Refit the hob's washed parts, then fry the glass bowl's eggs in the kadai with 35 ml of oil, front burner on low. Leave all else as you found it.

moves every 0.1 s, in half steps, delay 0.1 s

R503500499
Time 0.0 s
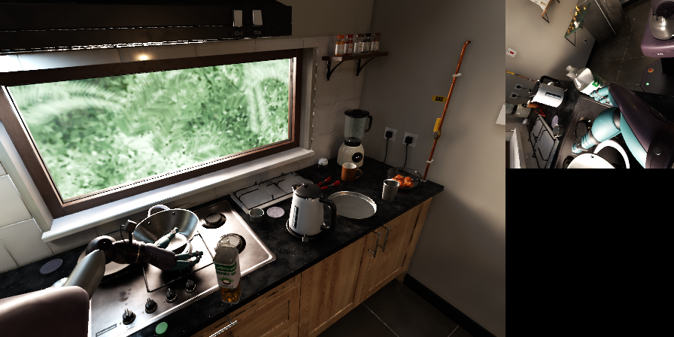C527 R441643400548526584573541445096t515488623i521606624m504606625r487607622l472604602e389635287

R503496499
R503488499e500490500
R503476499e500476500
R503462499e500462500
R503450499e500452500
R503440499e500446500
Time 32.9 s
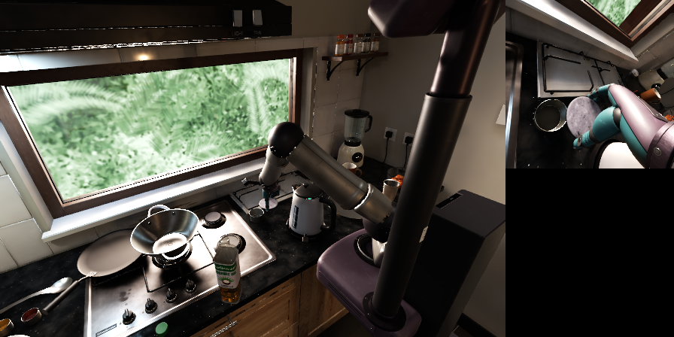C527 R510675494501600503508497600087t515495625i524597626m506597625r490543556l478542551e523559405

R444498447499454502500
R445500445497454501500
R445498445499452502500
R445500445500452500500
R445500445500452500500
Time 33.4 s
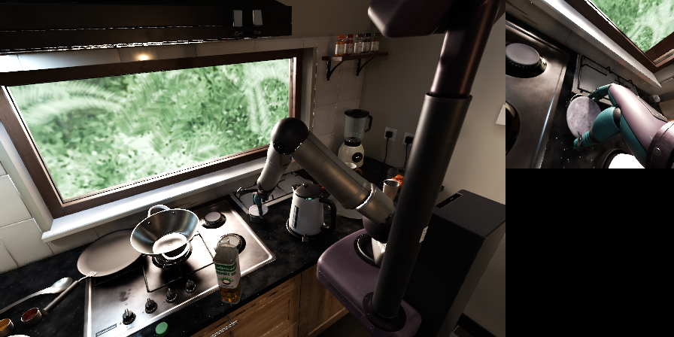C527 R498676483500600502473498596087t514495625i524597626m506597625r490543556l478542551e525555402

R442500446500454500500
R444498447497454501500
R445500445497454501500e515490514
R441504443497452501500e511494514
R437512439500452500500e499504511
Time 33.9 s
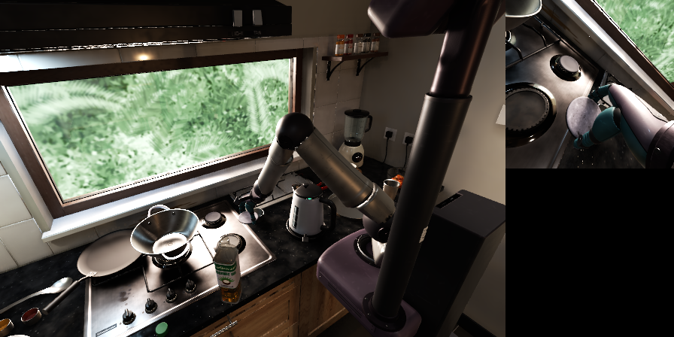C527 R486676471500600502442498582087t514495625i524597626m506597625r490543556l478542551e528553404

R431520433500452500500e495512515
R428528430499454502500e488518514
R432530434499458502500e485522512
R444528442497466501500e483522512
R462518460500476500500e488516510
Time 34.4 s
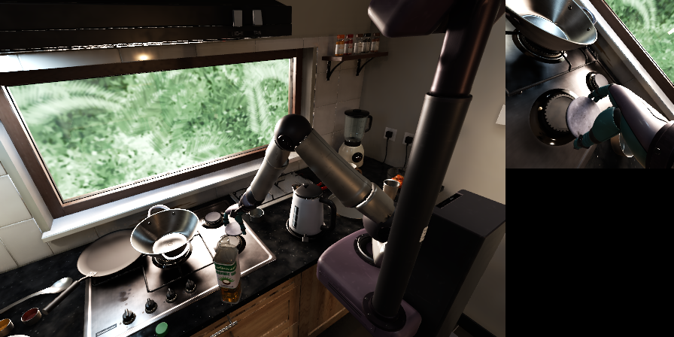C527 R471682457499600501418499558087t514495625i524597626m506597625r490543556l478542551e526557406

R481508479e495510506
Rt499518502i499489501e498504504
R501496498
R503496499499500502500
hold
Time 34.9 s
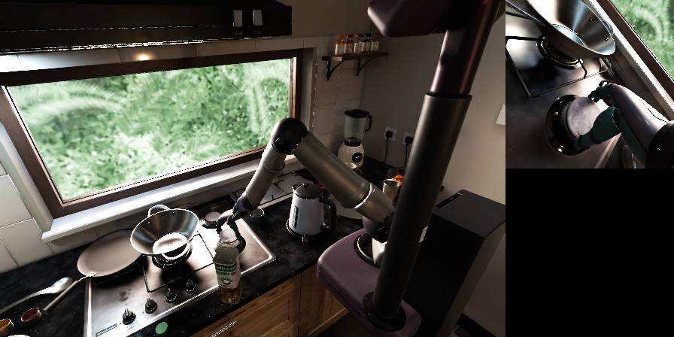C527 R467683453499600501414499551087t513495625i524597626m506597625r490543556l478542551e525557406

R503498499
R503504499
R501518498
R500528500t502518503
R500530500
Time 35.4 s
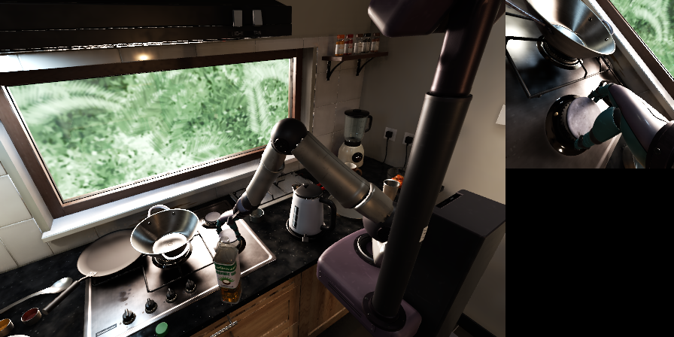C527 R467685453499600500414499551087t513495625i524597626m506597625r490543556l478542551e523560406

R501526498
R501522498
R503516499
hold
R503502499
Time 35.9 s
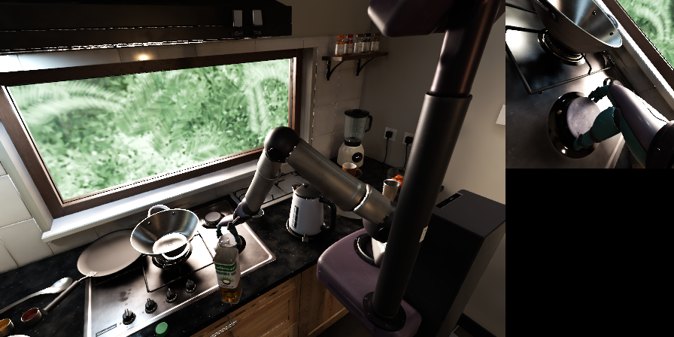C527 R466691453499600500414499551087t514494625i524597626m506596626r490543556l478542551e519564405

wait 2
R501498498t500509502i500495501m500496500
Rt500501500i500500501m500500501
R503488499t500499500i500501500m500501500
R503468499m500501500
R511444510
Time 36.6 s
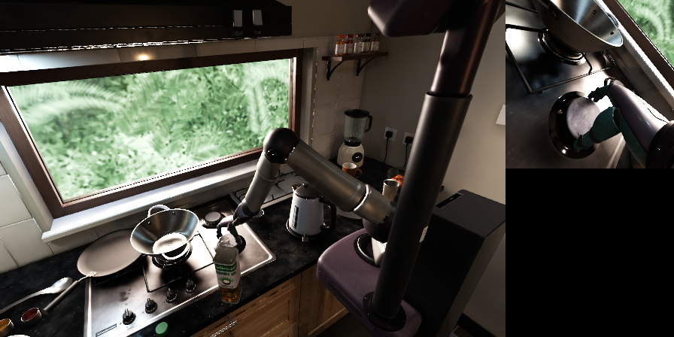C527 R466690453499600500414499551090t514492624i524598626m506598626r490543556l478542551e520563405

R522426527i500502500m500503500r500499501l500500501
R532426543t500501500i500503500r500498504l500499503
R532436548t501500500r500499503
R526454538r500499506l501498505
Ri500501500l500500503
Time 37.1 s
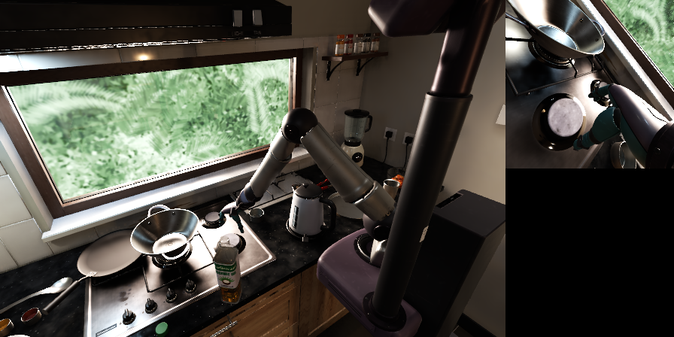C527 R471676461499600500414499551093t515493624i524601626m506600626r490541560l478540555e536552417

R507488508l500500503
Rr500500502l500500502
Rr500500502
Rl500500501
hold
Rt500499500i499501500m500502500r500500504l501499502
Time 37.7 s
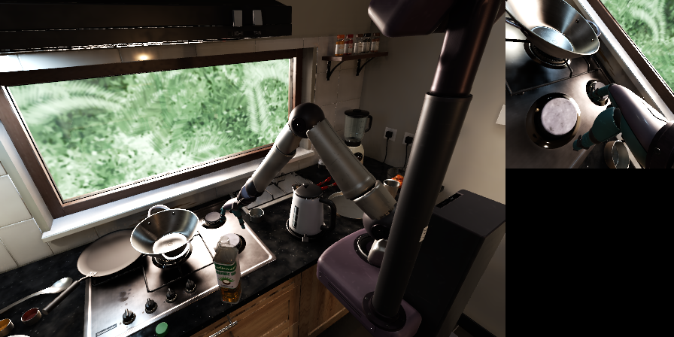C527 R471675462499600500414499551093t515493624i524602626m506600626r490541565l478540558e538551419

Rt500497499i498503499m499503499r499500525l502497515
Rt500496499i498504499m498504500r497526551l499509538
Rt500496499i498504499m498504500r497558549l495541546
Rr499558526l491565525
Rr500533505l493551503
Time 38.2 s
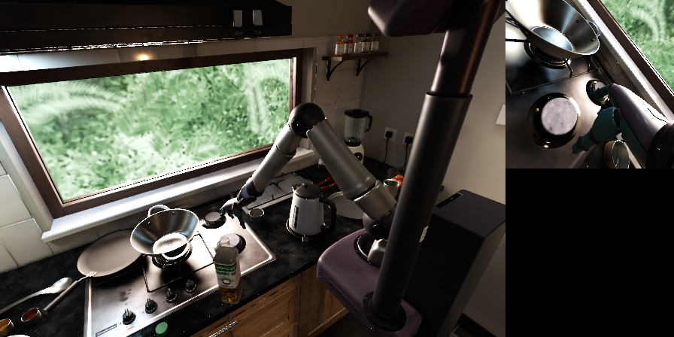C527 R471675462499600500414499551096t515488623i521605624m504606626r487591623l474579610e538551419

Rr500514498l499523494
Rr500508499l501507496
R507496508502502501500t500511501i500484501m500488499r500491499l501490504
R517494524504504502500t500516501r500489500l500493504e494500490
R531488549506508505500t500514501i500488500m500488500r500489500e494500490
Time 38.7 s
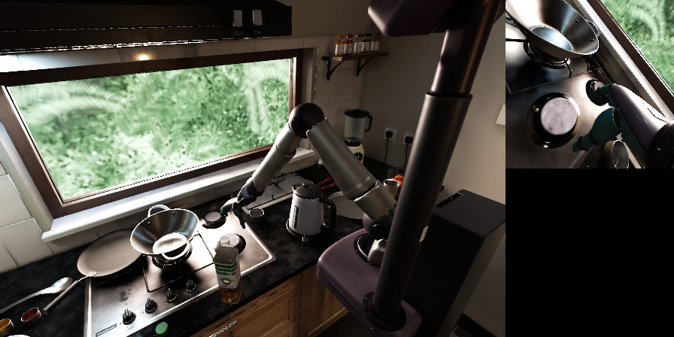C527 R472675463499600501414498552081t515498624i521592626m504596625r488595622l472594607e538551419

R545482574507512508500t500512500i500489500m500487501r500489500l501490502e495500493
R557476596511516510500t500513500i500487500m500488500r500489500l501482502e499502502
R564474609511518510500t500513500i500488500m500488500r500489500l500484501e501504507
R567472612512520511500t500511500i500488500m500488500r500488500l500488500e504508515
R567472615512520513500t500509500i500495500m500488500r500488500l500495500
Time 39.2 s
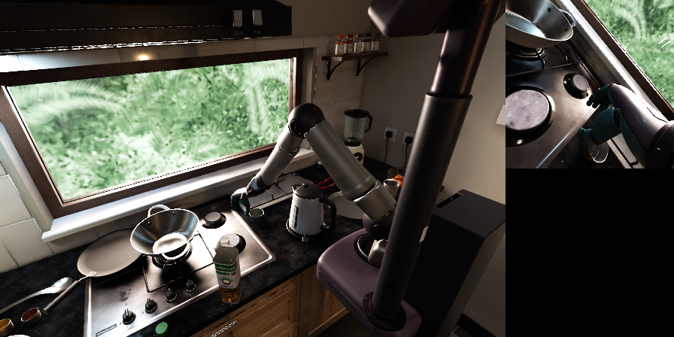C527 R482670483493599508421489560043t515517625i521574625m504577625r488578622l472575609e538552419

R567472615513520513500t500503500i500495500m500495500r500494500l500497500
R569474616512520511500t500503500m500496500r500496500
R567474615512520511500t500501500i500499500m500499500
R567472615512520511500t501508498i500496499m500497499
R567472615513520513500t500503500i500498500m500499500e508524538
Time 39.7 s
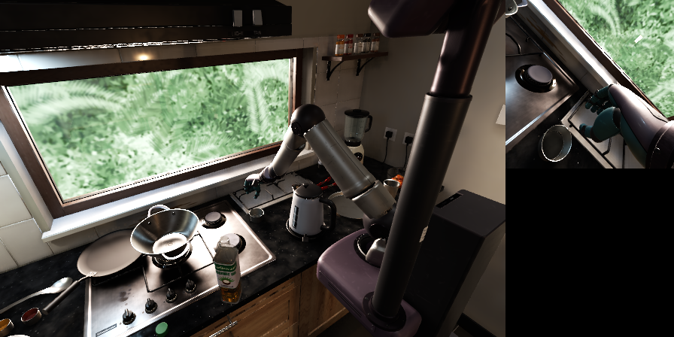C527 R495665508486597518432477570030t515524624i521569625m504570625r488570622l472572609e541554427

R568474613514520512500t500500501i500501500
R569482611512520511500t499498501
R571494612512520511500t500499500i500501500
R576510610511518510500
R581526606511516510500
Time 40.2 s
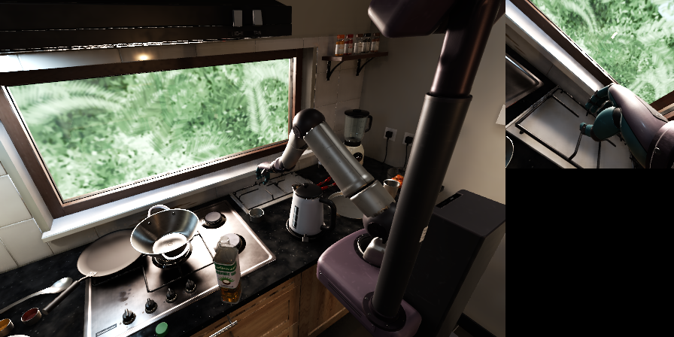C527 R509662533481594529445466576030t515524624i521569625m504569625r488570622l472572609e544561437

R581538597509514509500
R579544592509512509500e518574565
R570542578508510506500e519570556
R558534563506508505500e516560544
R539522542e514542530
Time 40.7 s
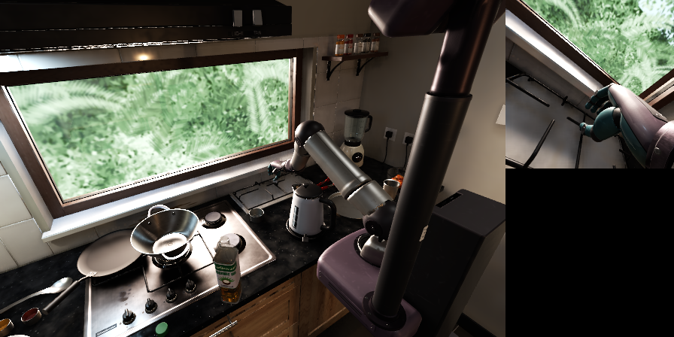C527 R524671553479591535454459578030t515524624i521569625m504569625r488570622l472572609e548575450

R520510522504504502500e507524517
Re502508505
hold
hold
hold
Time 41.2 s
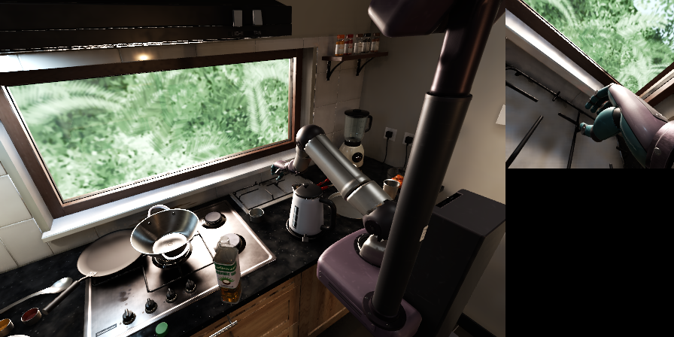C527 R526672556479590537455457579030t515524624i521569625m504569625r488570622l472572609e549578452

hold
R501514503
R498530508
R496542512
R495542513
R495536511
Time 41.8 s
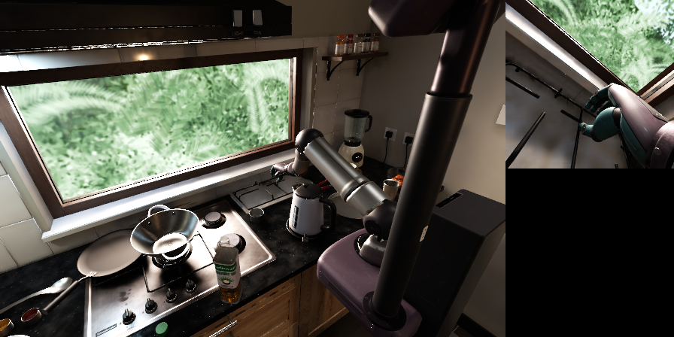C527 R526678558479591537455458579030t515524624i521569625m504569625r488570622l472572609e549583454

R495534511
R495532509
R495532511
R495532509
R495530509
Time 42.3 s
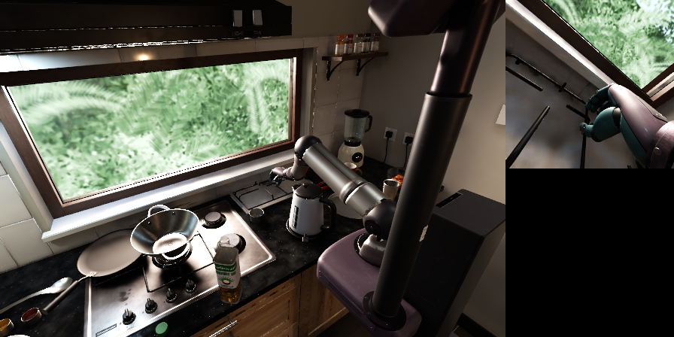C527 R524686560479591537455458579030t515524624i521569625m504569625r488570622l472572609e549590456

R497520505
hold
hold
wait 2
R501500498
Rt500505500i500496500m500495500r500494500l500495500
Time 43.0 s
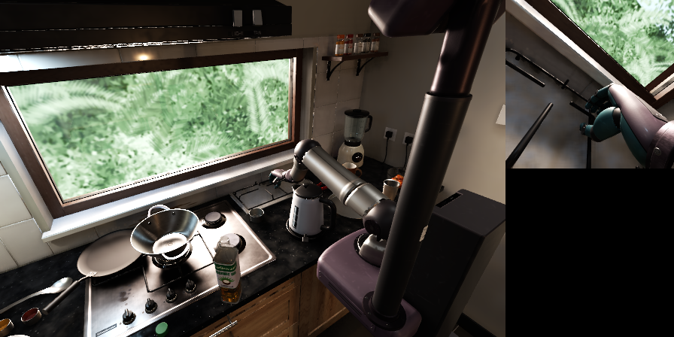C527 R524688561479590537455457579030t515524624i521569625m504569625r488570622l472572609e549593457

hold
Rt500505500i500495500m500495500r500494500l500495500
Rt500505500i500495500m500495500r500494500l500495500
Rt500504500i500495500m500495500r500494500l500495500
Rt500504500i500495500m500494500r500494499l500495500
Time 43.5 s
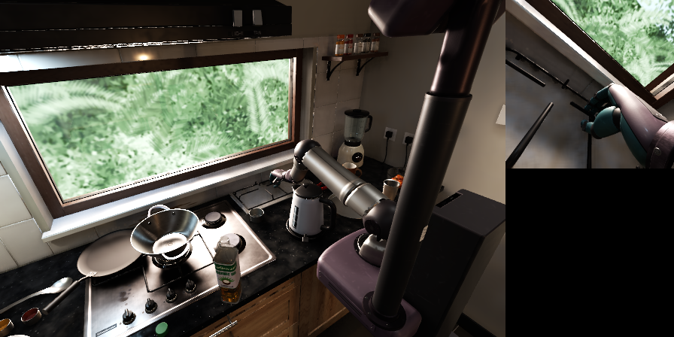C527 R524688561479590537455457579014t515532624i521562625m504561626r488559622l472564609e549593457

Rt500505500i500495500m500494500r500494499l500495500
Ri500495500m500494500r500494500l500495500
Rt500505500i500495500m500494500l501495500
Rt500505500i500495500m500495500r500500499l501495500
Rt500505500i500495500r500501499l500496500
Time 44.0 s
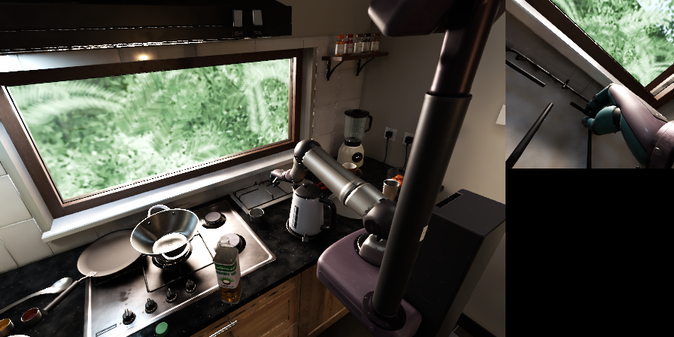C527 R523688561479590537455457579000t515539625i521554626m504553626r487554622l473556609e549593457

Rt500501500i500499500m500498499r500499500l500494500
R504488497t501512495i499493497m500495497r500499500l500495500
R505468494t503528485i499484492m501491495r501496499l501498499
R506444488t506541474i498478488m501488493r501494497l502496499e498456486
R505422482501498503500e499440479
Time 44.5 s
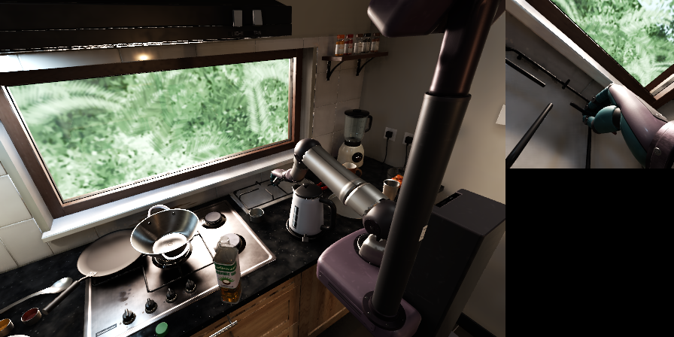C527 R524685561479591537455458579000t516543623i523550624m503549625r488551621l472551609e549590456

R506412465499494502500l501497499
R507412443499488502500t507537477i497479488m503489494l502497499
R503412419500480500500i497478488m503490495
R495416399500474500500i497477487r500499500l501498499
R480424389498466499500t507534478i497475486r500500501
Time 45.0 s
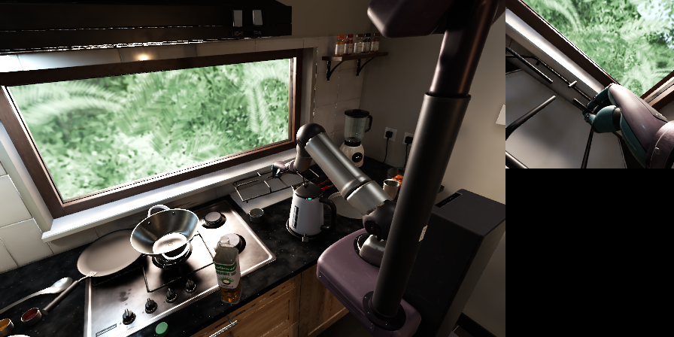C527 R525668549476590535448457574000t515546622i522552625m503545623r488549619l474548609e550572449

R458436387497460501500t506535477r500500501
R440450393497456501500i497475487r500499500e500446460
R429460401498456499500t507535477i497476487r500498499
R424466408498456499500
R421468408500454500500l501499500
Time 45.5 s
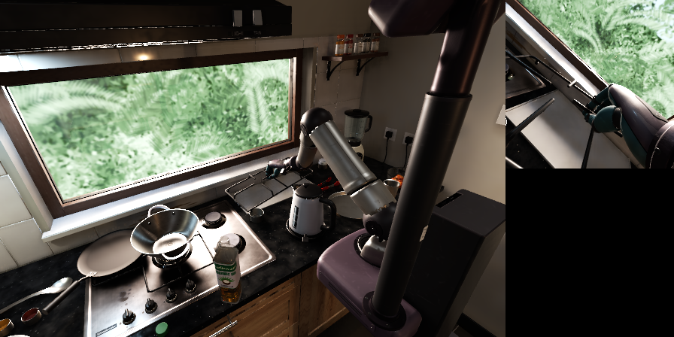C527 R513658526467591526428458556000t514547622i521552625m503545623r487549620l473548609e550559439

R420468410499454502500
R420470410499454502500
R423472414500456500500l501498499
R428480416500456500500
R435486425500456500500
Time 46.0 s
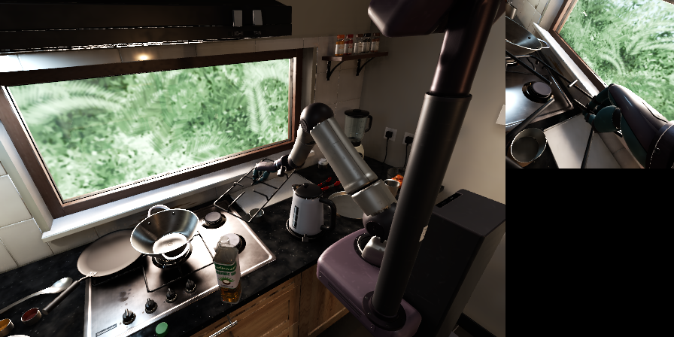C527 R496653507460591514414457530000t514547622i521552625m503545623r487549620l473548609e549555434

R441494430498456499500
R447502437498456499500r501499500
R451506442498456499500
R453508443500456500500
R453510443499456502500l502499500
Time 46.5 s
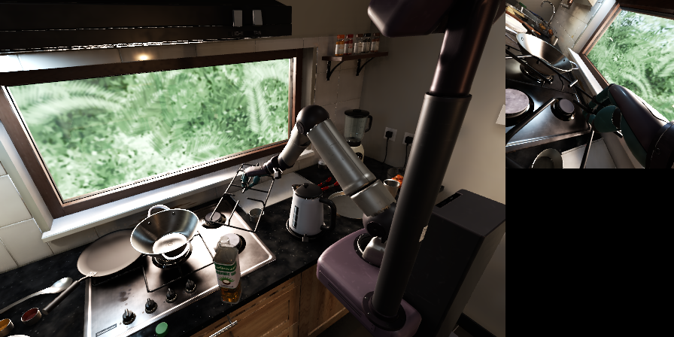C527 R484654493458591500409458501000t514547622i521552625m503545623r488549620l473548608e545558434

R453510443499456502500
R455512443500456500500
R456518446500456500500l501498499
R456528451500456500500
R456542458500456500500
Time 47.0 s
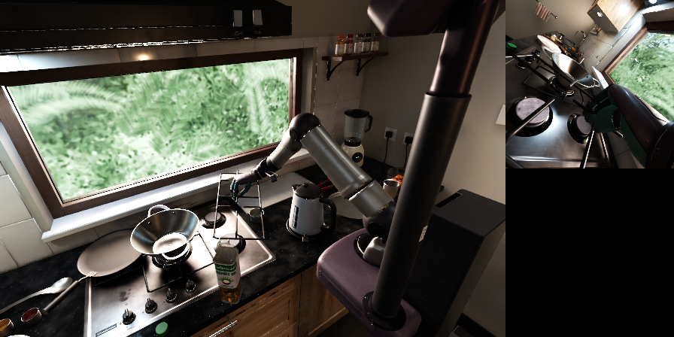C527 R474658481460591487414458472000t514547622i521552625m503545623r488549620l474547609e540565437

R459556466500456500500
R463562475500460500500
R470558480500466500500
R480542486499476502500
R491522491l502498499
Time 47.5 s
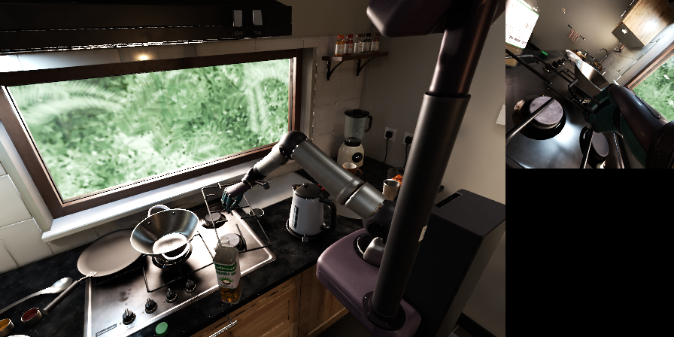C527 R466671475465591476425458449000t514547622i521552625m503545623r488549620l474547609e533581442

hold
hold
hold
Rr500499500
hold
